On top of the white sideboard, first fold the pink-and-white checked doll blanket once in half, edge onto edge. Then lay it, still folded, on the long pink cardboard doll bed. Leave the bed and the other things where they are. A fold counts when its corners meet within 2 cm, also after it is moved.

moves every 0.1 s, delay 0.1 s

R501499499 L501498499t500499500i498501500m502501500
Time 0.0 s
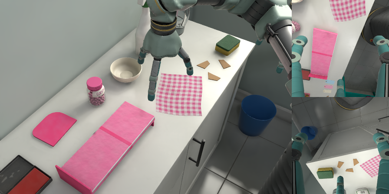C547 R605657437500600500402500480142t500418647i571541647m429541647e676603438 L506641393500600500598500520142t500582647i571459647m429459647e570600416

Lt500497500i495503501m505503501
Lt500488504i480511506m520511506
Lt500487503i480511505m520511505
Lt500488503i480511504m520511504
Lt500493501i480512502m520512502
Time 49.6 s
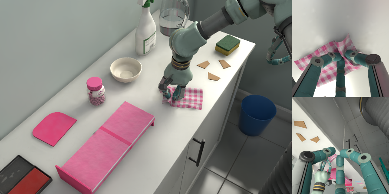C547 R598658431469595494495492400008t500479647i507503646m493503646e685609442 L521697426495600501401494511005t500518647i506498645m493497645e579594416

hold
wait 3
Lt500487497i497501497m504502497
hold
hold
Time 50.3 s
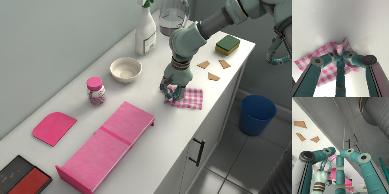C547 R598658431469595494495492400008t500479647i507503646m493503646e685609442 L521697426495600501401494511001t500511646i506496645m494496645e579594416

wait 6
L502498499
L503496498499500498500
L503490498499500497500
L503483498499500496500
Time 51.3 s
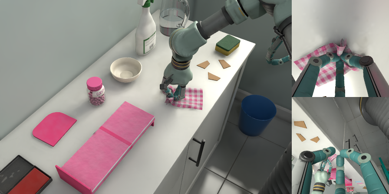C547 R598659431469595494495492400008t500479647i507503646m493503646e685609442 L521697426495600501401495511001t500509646i506495645m494495645e579594416

L502479498499499496500
L502480498
L502486498499500498500
hold
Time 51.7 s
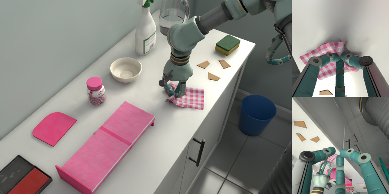C547 R598658431469595494495492400008t500479647i507503646m493503646e685609442 L522692425499600499401499511001t500509646i506495645m494495645e579591415

hold
hold
hold
L501498499
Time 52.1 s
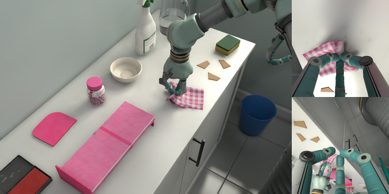C547 R598659431469595494495492400008t500479647i507503646m493503646e685609442 L522690425500600499401501511001t500509646i506495645m494495645e579590415

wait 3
L502493499501499500500
L503487499501498500500
L504480499501497500500
L505475499501496500500
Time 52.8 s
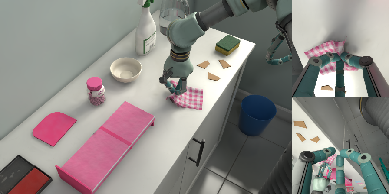C547 R597659431469595494495492400008t500479647i507503646m493503646e685609442 L522688425501600500400501510001t500509646i506495645m494495645e579589414

L504473499501495501500
L504475499
L503482499500497500500
hold
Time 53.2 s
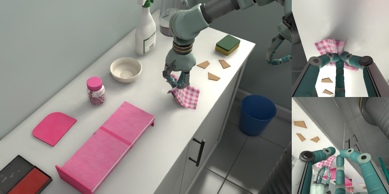C547 R598658431469595494495492400008t500479647i507503646m493503646e685609442 L523680425500600500400500505001t500509646i506495645m494495645e582585413

hold
hold
hold
hold
L498496497500494500500
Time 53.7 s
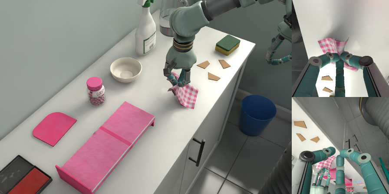C547 R598659431469595494495492400008t500479647i507503646m493503646e685609442 L523679426500600500400500504001t500509646i506495645m494495645e583584412

L494493496500488500500
L489489494500480500500
L486487493500475501500e493504501
L482486491500471501500e491505501
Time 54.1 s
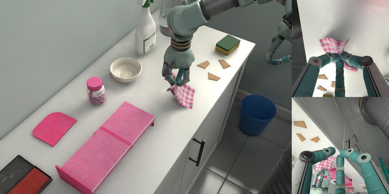C547 R598659431469595494495492400008t500479647i507503646m493503646e685609442 L521677424500600500400500490001t500509646i506495645m494495645e582584412

L481486491500469501500
L479488490500469500500
L478489490500469501500
L477491489499469502500
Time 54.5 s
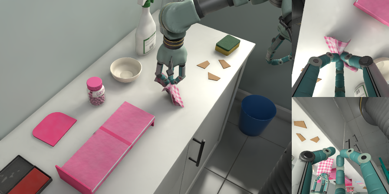C547 R598659431469595494495492400008t500479647i507503646m493503646e685609442 L515673422500600500409500458001t500509646i506495645m494495645e579585412

L477492490497469503500
L477494490495470505500
L476495490493472507500
L472496486489476510500
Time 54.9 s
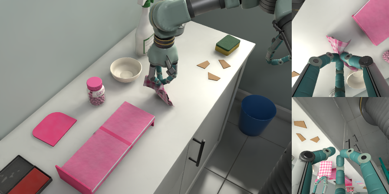C547 R598659431469595494495492400008t500479647i507503646m493503646e685609442 L506671418496600495432493427001t500509646i506495645m494495645e576592415

L468496480486482513500
L467497469483489515500e494530508
L469498460481495515500
L471499454480498514500
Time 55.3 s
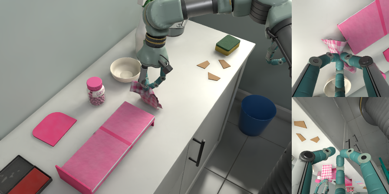C547 R597659431469595494495492400008t500479647i507503646m493503646e685609442 L495671409484596476447471420001t500509646i506495645m494495645e574601417

L472500452480499514500
L471503452481500513500
L471507452483500512500
L470510452485500510500
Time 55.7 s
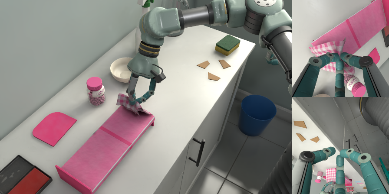C547 R598659431469595494495492400008t500479647i507503646m493503646e685609442 L485672394471585457453448429001t500509646i506495645m494495645e572612419

L470511452487500509500
L470511452489500508500
L471511453492500506500e475525494
L474510457494500504500e474518493
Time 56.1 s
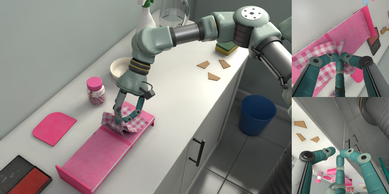C547 R597659431469595494495492400008t500479647i507503646m493503646e685609442 L476675380465577447458436436001t500509646i506494645m494495645e567620419

L478509464e475510492
L482509471
L486507477
L492504485
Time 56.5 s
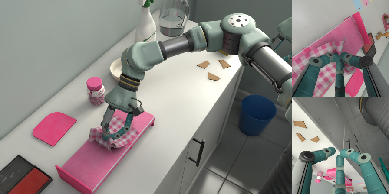C547 R597659431469595494495492400008t500479647i507503646m493503646e685609442 L468679368463574444459433438001t500509646i506494645m494495645e558624415

hold
hold
hold
L501498499
hold
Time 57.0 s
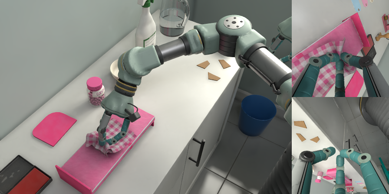C547 R598659431469595494495492400008t500479647i507503646m493503646e685609442 L467680366463574444459433438001t500509646i506494645m494495645e556624415

L501500499
L501503499
L502506500
L502508501
L504509503
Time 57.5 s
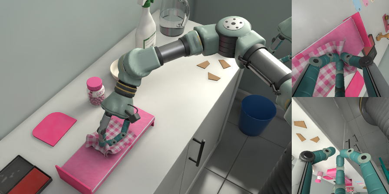C547 R598659431469595494495492400008t500479647i507503646m493503646e685609442 L467681366463574444459433438001t500509646i506494645m494495645e556625415

L505508506501500500500
L506506508502500499500
L507503508503500498500
L506501506
